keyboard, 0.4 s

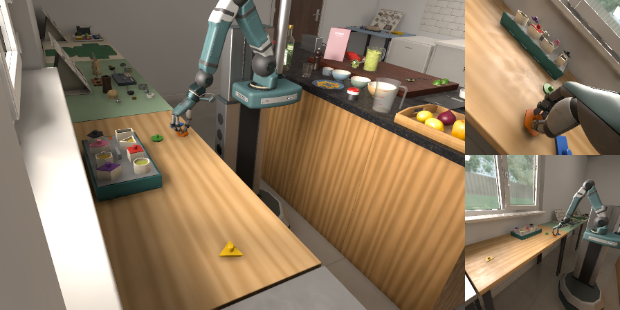R -184 617 1326, 0 100 0, -84 0 -54, 9, tips 15 34 124, 24 57 125, 6 58 125. Base. Camera 643, 3 48 88, 100 -5 0

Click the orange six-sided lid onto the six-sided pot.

> a4 r18 s5 x9 thumb 0 -1 1 index -1 -2 -1
